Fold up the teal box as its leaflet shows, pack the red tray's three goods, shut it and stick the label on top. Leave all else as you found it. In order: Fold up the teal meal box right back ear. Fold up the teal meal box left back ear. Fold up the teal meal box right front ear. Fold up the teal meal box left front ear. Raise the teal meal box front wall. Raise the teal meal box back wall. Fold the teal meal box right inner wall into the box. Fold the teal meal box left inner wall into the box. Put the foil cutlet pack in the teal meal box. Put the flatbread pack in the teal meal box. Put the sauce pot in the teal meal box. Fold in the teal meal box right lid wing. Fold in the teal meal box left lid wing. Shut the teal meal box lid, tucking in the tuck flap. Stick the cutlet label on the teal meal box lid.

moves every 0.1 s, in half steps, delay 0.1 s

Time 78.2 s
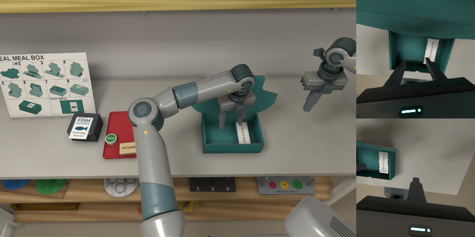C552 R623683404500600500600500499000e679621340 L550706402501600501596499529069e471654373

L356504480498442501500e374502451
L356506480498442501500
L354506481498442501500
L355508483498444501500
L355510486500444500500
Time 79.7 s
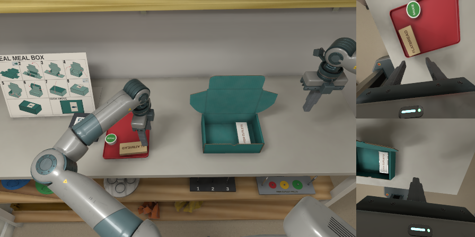C552 R623683404500600500600500499000e679621340 L463714394501600500507500600069e408662331

L435554492498474501500
L469540496
L489522499501494502500
hold
L500500497
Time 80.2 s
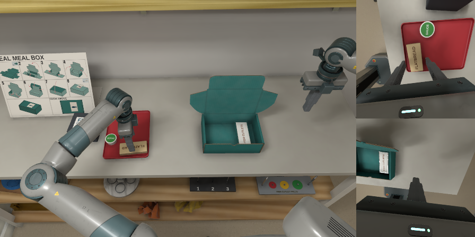C552 R623683404501600500600499499000e679621340 L450723393501600500488501599069e403666323

L500496497500500500500
hold
hold
L504512495
L505528494500502500500
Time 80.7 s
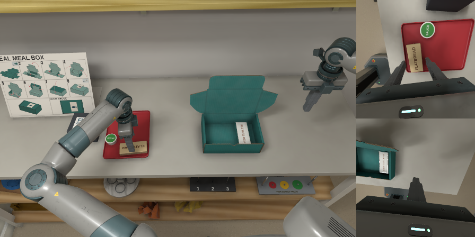C552 R623683404501600500600499499000e679621340 L449723393500600500488500599069e403666323

L505544491
L504550492
L502544493500502500500
L502534496
hold
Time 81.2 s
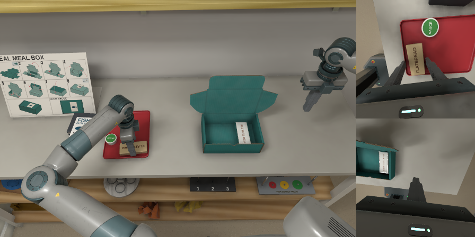C552 R623683404501600500600499499000e679621340 L450731392500600500489500599069e402669322

L502508499500500500497
hold
L502498499502500499497
L502498499
L500498497500500500497
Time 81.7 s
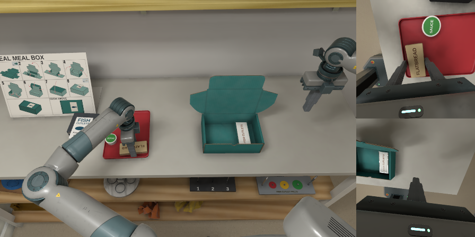C552 R623683404501600500600499499000e679621340 L450734392500600500489501599064e402670322

hold
L502498499501500502497
hold
L502498499500500500497
L500496497500500500500e501492502
